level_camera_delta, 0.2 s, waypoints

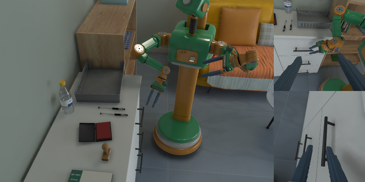R 85 996 1125, -39 76 -52, -91 -41 8, 30. L 350 690 1059, -80 50 33, 21 -27 94, 80. Camera 1136, 0 62 78, 100 0 0

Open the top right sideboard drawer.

R476526503498499498498 L499500500500500500500
